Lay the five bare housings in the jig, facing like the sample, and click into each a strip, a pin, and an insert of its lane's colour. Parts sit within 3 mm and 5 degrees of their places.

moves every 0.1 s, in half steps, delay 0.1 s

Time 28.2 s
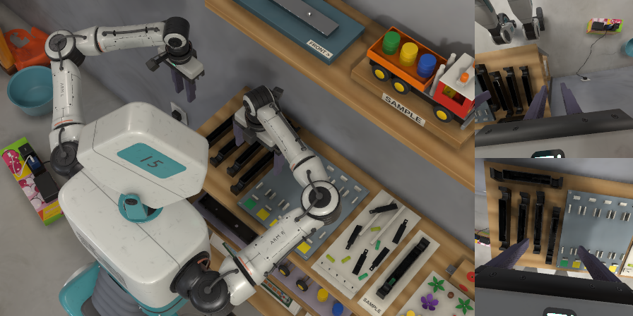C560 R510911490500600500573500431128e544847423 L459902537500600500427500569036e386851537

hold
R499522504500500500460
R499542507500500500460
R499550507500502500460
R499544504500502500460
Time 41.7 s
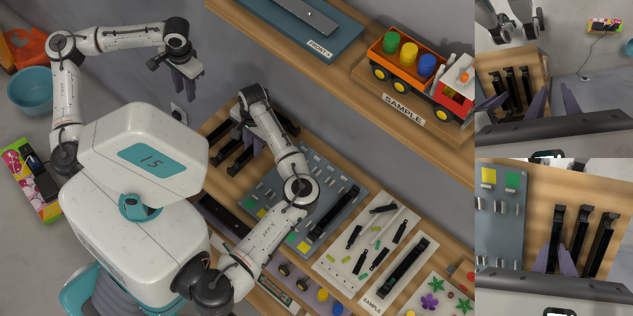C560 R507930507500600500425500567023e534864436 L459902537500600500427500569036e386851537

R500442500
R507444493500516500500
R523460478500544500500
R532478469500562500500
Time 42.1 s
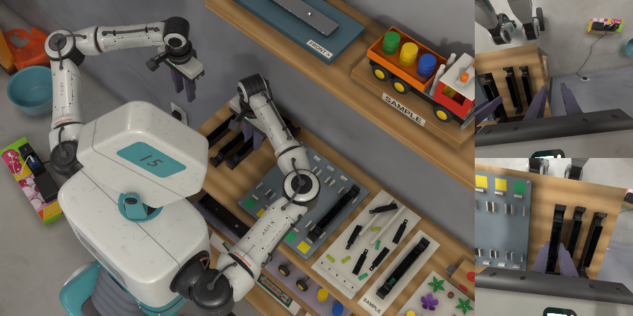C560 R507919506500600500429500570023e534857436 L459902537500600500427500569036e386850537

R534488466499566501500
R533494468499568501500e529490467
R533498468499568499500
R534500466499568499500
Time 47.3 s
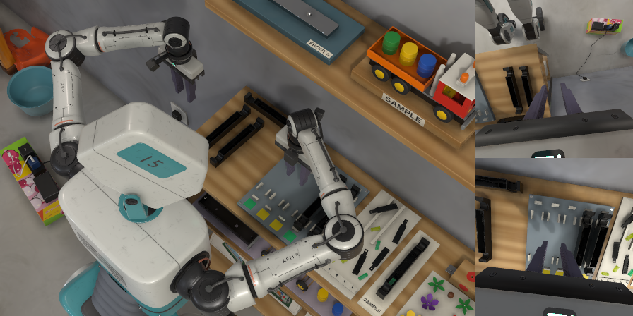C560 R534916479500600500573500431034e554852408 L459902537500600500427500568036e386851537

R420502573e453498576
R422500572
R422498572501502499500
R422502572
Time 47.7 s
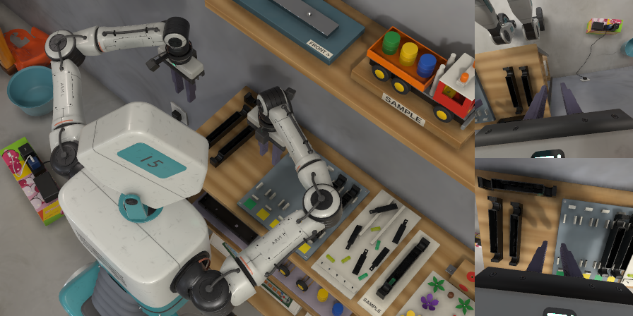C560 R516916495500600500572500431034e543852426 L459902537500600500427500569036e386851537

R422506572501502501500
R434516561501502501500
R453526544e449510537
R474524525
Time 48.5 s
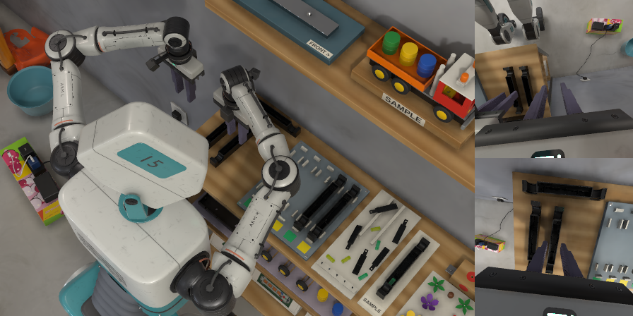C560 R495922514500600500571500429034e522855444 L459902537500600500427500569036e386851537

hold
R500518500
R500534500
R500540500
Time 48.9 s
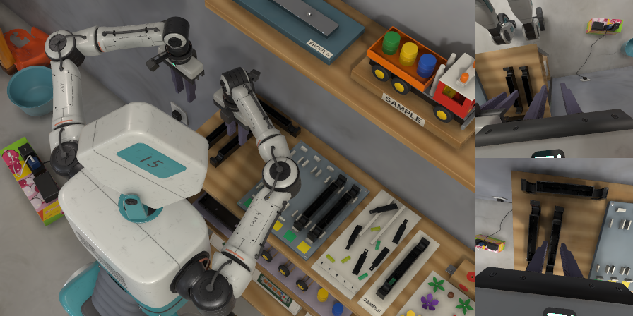C560 R495924514500600500571500429034e523856444 L459902537500600500427500569036e386851537

R500538500
R500524500
hold
hold
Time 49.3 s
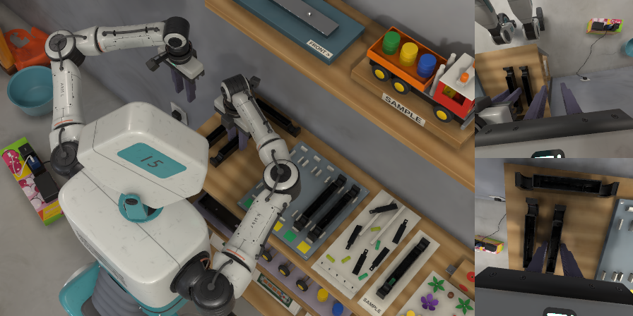C560 R495931514500600500571500429034e523860444 L459902537500600500427500568036e386851537

hold
hold
R500500500500500500483
hold
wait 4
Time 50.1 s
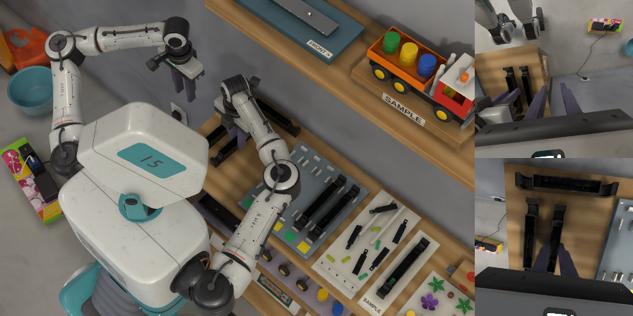C560 R495931514500600500571500429023e523860444 L459902537500600500427500569036e386851537

R500492500
R500476500500500500493
R500458500
R500442500500500500504
R517442485e514464488
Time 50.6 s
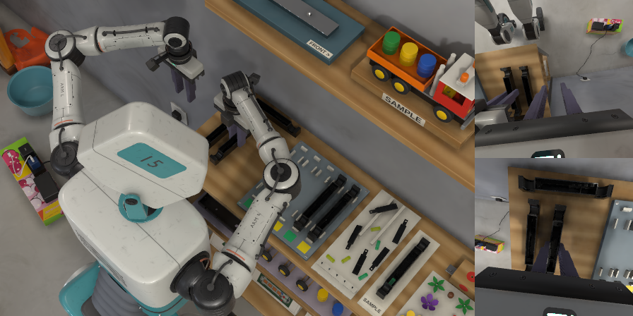C560 R495926514500600500571500429023e523858444 L459902537500600500427500569036e386851537

R544456459e548468463
R566474441500498500500e571482446
R573490434e573494437
R573500434e567500434
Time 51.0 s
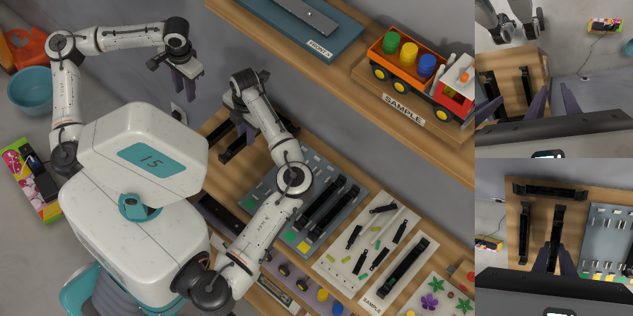C560 R504916506500600501571500430023e532852436 L459902537500600500427500569036e386851537

R572502433497498500500e559500435
R572500433
R574500433499498501500
R574500433
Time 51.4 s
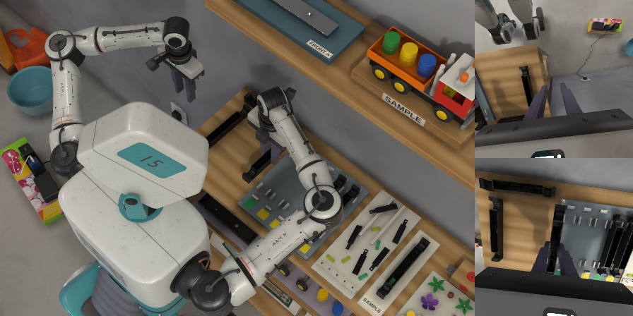C560 R520915491500600500572500431023e547852421 L459902537500600500427500569036e386851537

R572500433499498499500
R569506436499498499500e530502430
R566518441499498499500e525506433
R548530458e517514453
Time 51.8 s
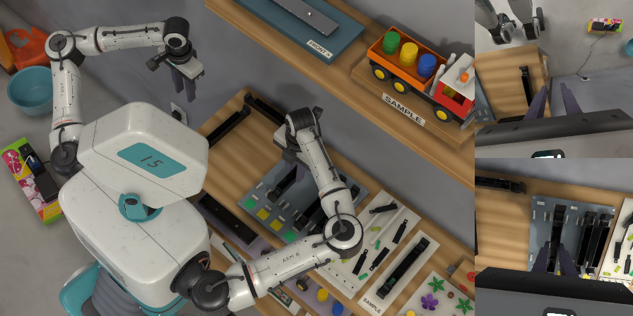C560 R537916477500600500573500432023e556853404 L459902537500600500427500569036e386851537

R521536481e508516480
R503528497
R499512501
hold
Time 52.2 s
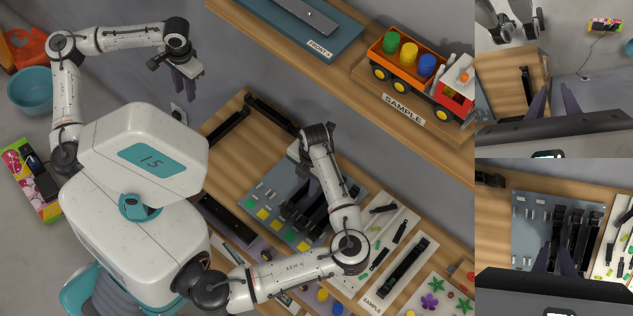C560 R543923471500600500574500432023e558856397 L459902537500600500427500568036e386851537

R500500500
hold
hold
R500510500
R500522500501500501500
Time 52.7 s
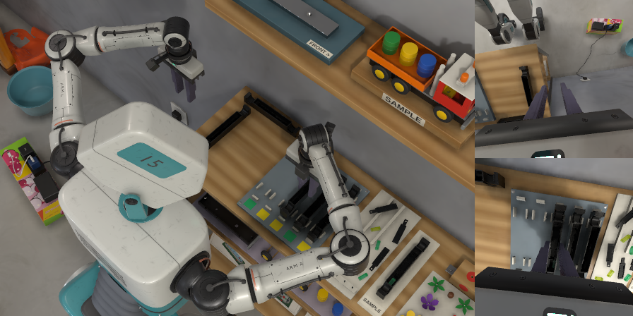C560 R543923471500600500574500432023e558856397 L459902537500600500427500569036e386851537

R500522500
R500516500
hold
hold
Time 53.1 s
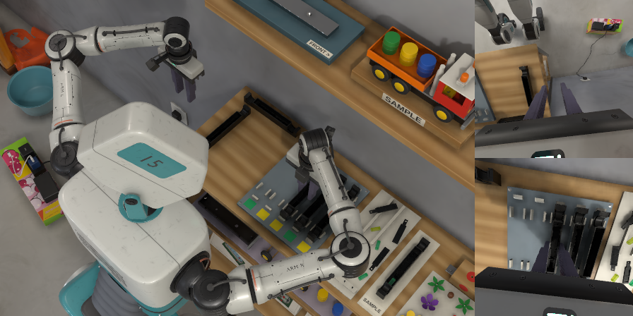C560 R543927471500600500574501432023e559858397 L459902537500600500427500569036e386851537

hold
R501500501500500500511 L520510491500500500497
R501498501 L540522480500500500497
R500488500 L563534471500502500500
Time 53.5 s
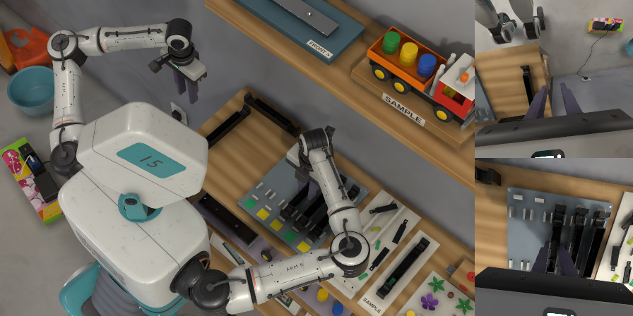C560 R543927471500600500574501432023e559859397 L462904536500600500427500569036e387851537

R500470500 L577542465
R500454500 L578550464500502500500
R504446496 L573554467
R527452471 L554552474501502499500e551512496
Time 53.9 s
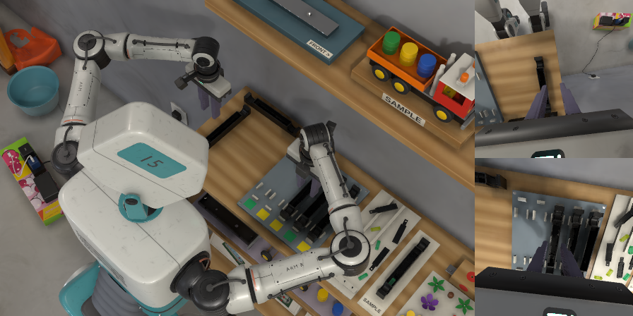C560 R543920471500600501574501432034e558856397 L479914528499600500428499570033e403853538

R555462445 L535544483
R567476431e511492428 L517524491
R570488429e508498428
R571492427e504500429 L500500500
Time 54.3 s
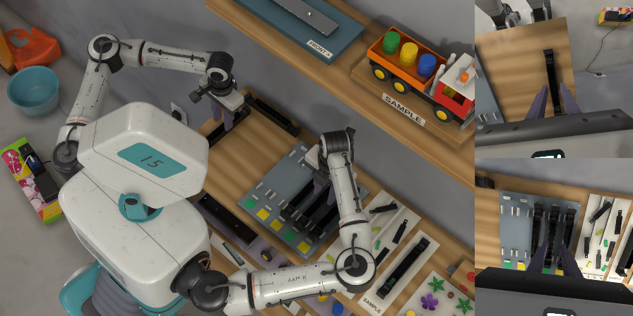C560 R555913459500600501574501432034e560853386 L485921525500600500429499570033e412856537

R571492427
R570492429
R570492429
R571492427
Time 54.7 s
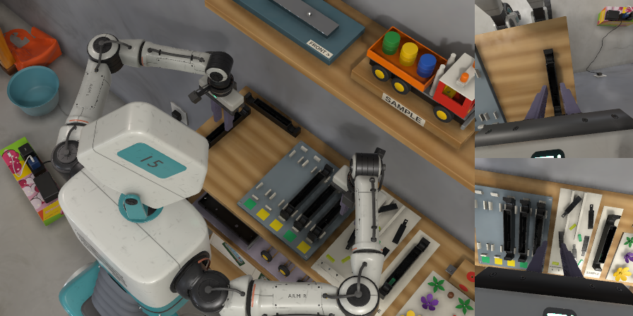C560 R571911443499600501574501432034e561854370 L485921525500600500429500570033e411856537

R573492428499500499500
R569492430
R565494434e492496468
R555494445
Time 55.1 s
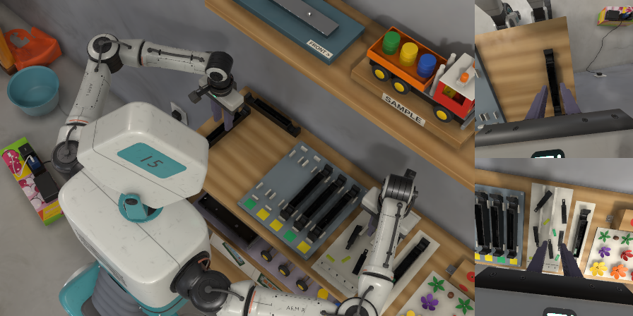C560 R587909427499600501574501432034e559856360 L485921525500600500429500570033e411856537

R540494461
R521498478
hold
hold
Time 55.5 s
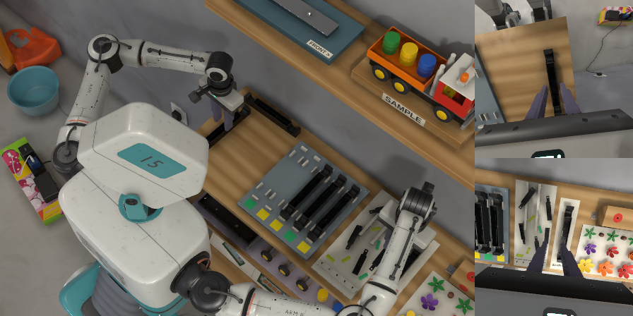C560 R594908420500600501574501432034e558856355 L485921525500600500429500570033e411856537

hold
hold
L500518500
L501536501
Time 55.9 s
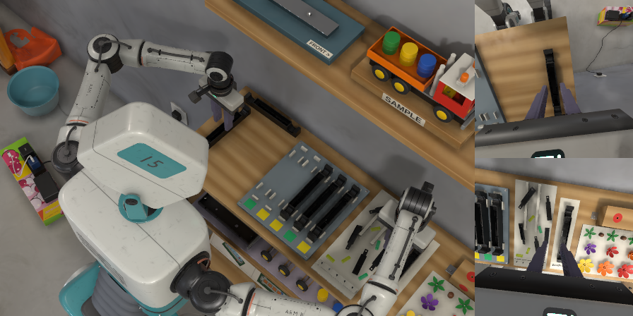C560 R594908420500600500574500432034e558856355 L485922525500600501429500570033e411856537

L501542501
L501536499
L500522500
hold
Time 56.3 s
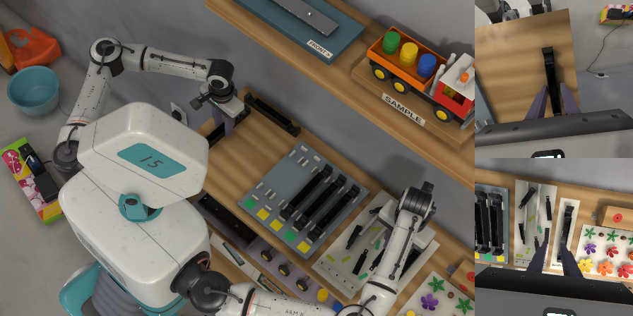C560 R594908420500600500574500432034e558856356 L486930525500600500429499570033e412860537

L500500500
hold
L500500500
hold
hold
L500500500500500500484
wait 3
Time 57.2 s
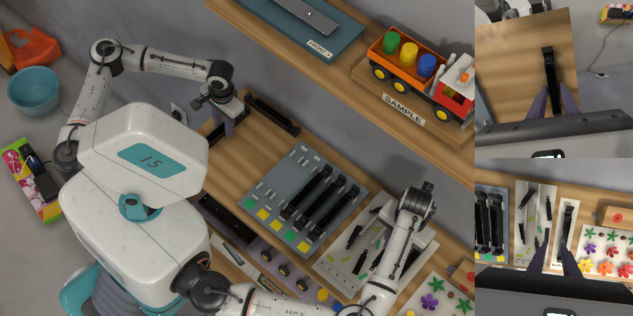C560 R594908420500600500574500432034e558856356 L486930525500600500429500570023e412860537

hold
L500500500500500500493
L500492500
L500476500500500500504
L500458500
L500442500e500468497
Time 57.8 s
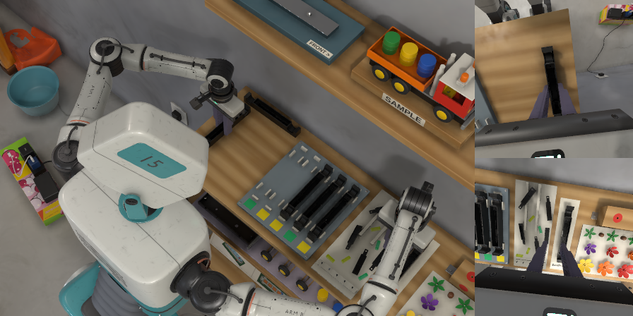C560 R594908420500600500574500432034e558856356 L486928525500600500429500570023e412859537

L508444491500516500500
L523460478499544501500
L534478469499560501500
L536490465500566500500
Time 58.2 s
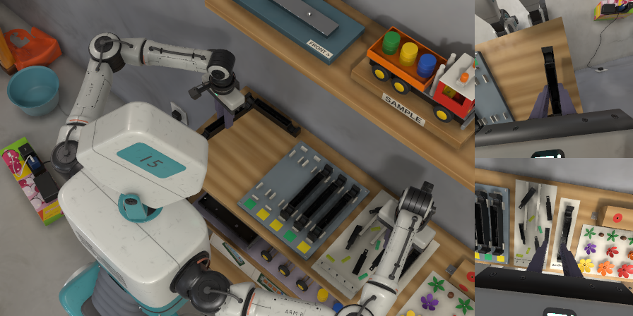C560 R594908420500600500574500432034e558855355 L488917523500600500441500581023e414854536

L536496465501566499500
L536498465501566499500e538494486
L536500465499566499500
L536500465499566499500
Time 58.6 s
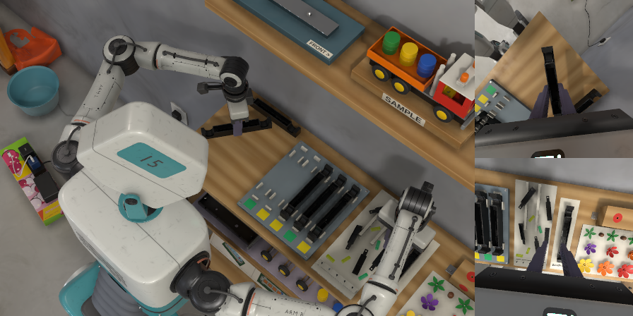C560 R594908420500600500574500432034e558855355 L496916515500600501488499599023e424853534

L537500466500566500500
L537500466500566500500
L536500465500568500500
L534500466501568499500e536498479
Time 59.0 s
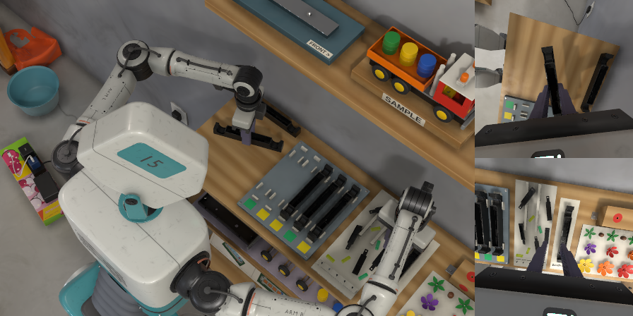C560 R594908420500600500574500432034e558856356 L504915508500600500538500592023e433854530

L534500466501566499500e539496476
L536500465499566499500e536500476
L536500465499566499500
L537500466500566500500
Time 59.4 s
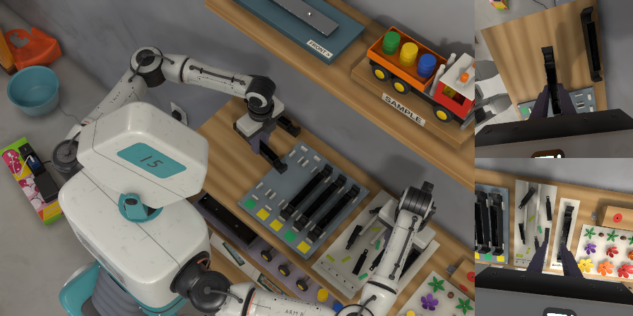C560 R594908420500600500574500432034e558855356 L512916500500600500579500561023e442854524

L537500466501566499500
L536498465501566499500
L534498466499566499500
L536500468499568499500e536496465
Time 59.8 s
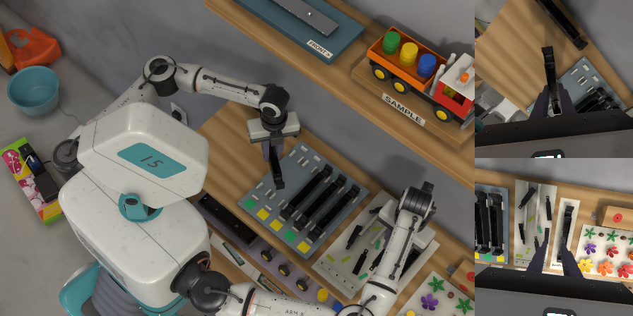C560 R594908420500600500574500432034e558855356 L520915492500600500599500514023e450855518

L537502466501568499500
L536502465501566499500
L536508465500566500500
L537518466499566499500
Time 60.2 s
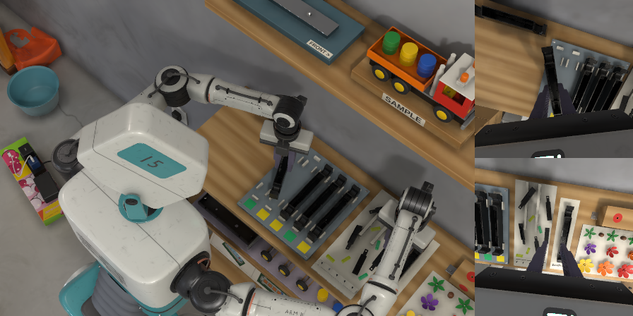C560 R594908420500600500574500432034e558856356 L529916485500600500593500463023e458856509

L528526474500552497500
L512532487501524499500
L501528499
hold
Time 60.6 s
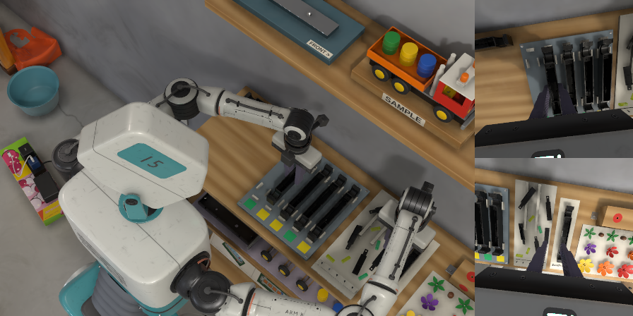C560 R594908420500600500574500432034e558856356 L534921479500600500574500433023e463859503

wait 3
L500500500
hold
hold
L501512501
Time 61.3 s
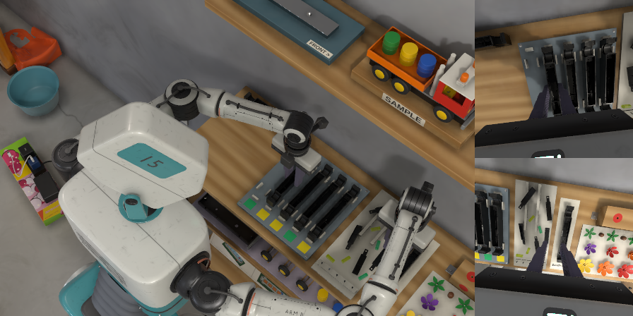C560 R594908420500600500574500432034e558856356 L534923479500600500574500433023e463860503

L501522501e500502500
L500522500e499502501
L500514500
L500508500
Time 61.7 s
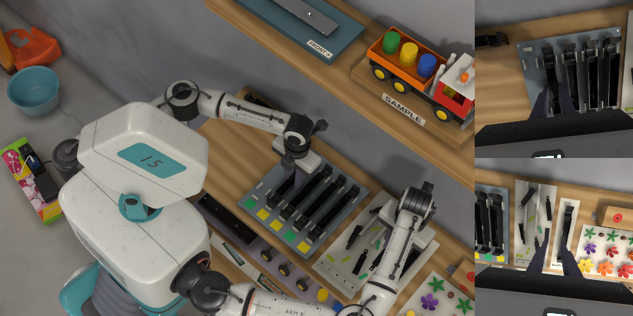C560 R594908420500600500574500432034e558856356 L534926479500600500574500433023e463861503

hold
hold
L500500500500500500513
hold
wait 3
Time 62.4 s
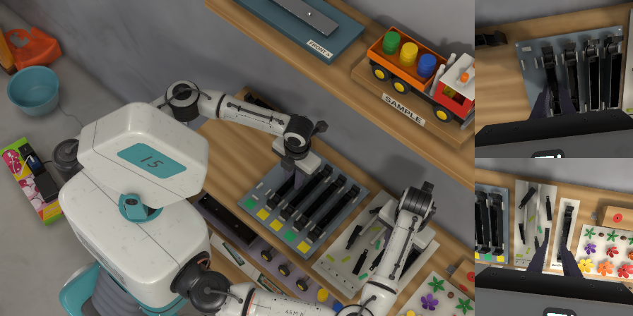C560 R594908420500600500574500432034e558856356 L534927479500600500574500433023e463861503

hold
hold
hold
L500484500
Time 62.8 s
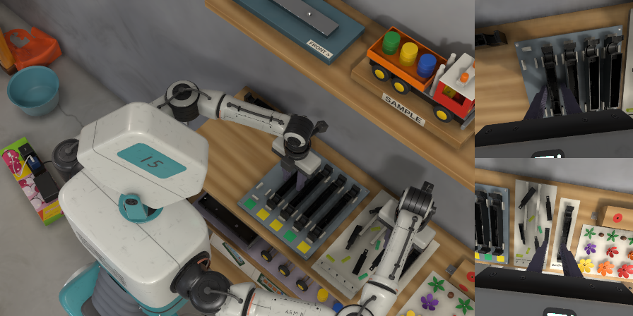C560 R594908420500600500574500432034e558856356 L534927479500600500574500433036e463861503

L500456500
L496444519501486499500
L487456548504460496500
L481476573505442491500
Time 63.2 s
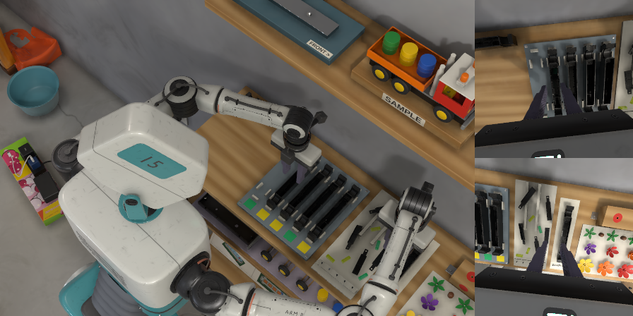C560 R594908420500600500574500432034e558856356 L534919482501600501580500440036e462858504

L478492578507438490500
L478498576504438490500e458492548
L481500576504438490500
L480500577504438487500
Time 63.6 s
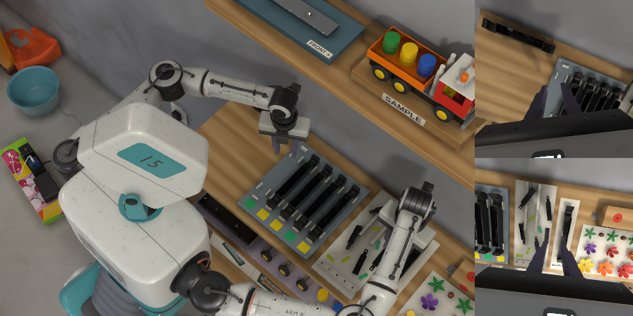C560 R594908420500600500574500432034e558856356 L529916500507599507598494483036e453855515

L478500576502438486500
L480500577501438487500
L481500576500438486500
L480502574501440484500e456498530
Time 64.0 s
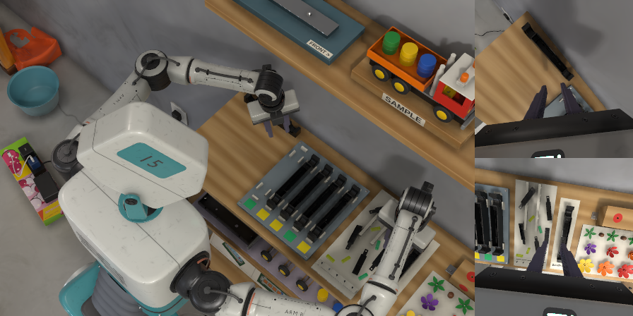C560 R594908420500600500574500432034e558855355 L524916517513598513594484530036e444856523

L478506576499440483500e461500527
L482512568498446484500e465508522
L485524554498458487500
L490524534500474492500
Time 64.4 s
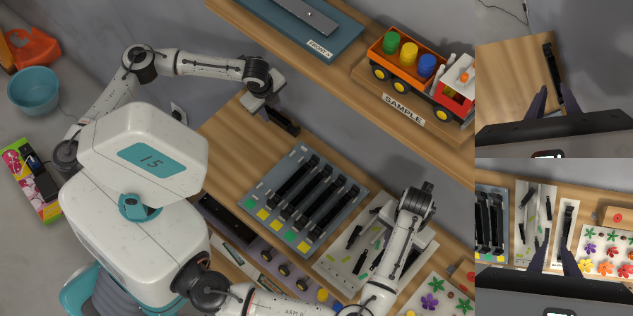C560 R594908420500600500574500432034e558855355 L520918532518597519570474567036e434857529

L496512513500488497500
hold
L501498499
hold
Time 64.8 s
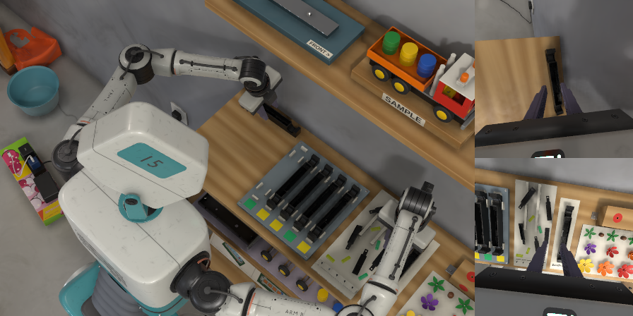C560 R594908420500600500574500432034e558855355 L519921535518596521563473572036e432859531

hold
hold
L504516504501502499500
L507532507503500497500
L507540510503500497500
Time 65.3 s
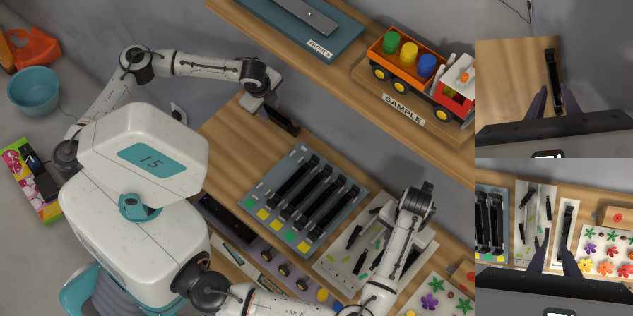C560 R594908420500600500574500432034e558855355 L519923536519596521564471572036e432859531

L507536507503500497500
L504522504503500497500
hold
hold
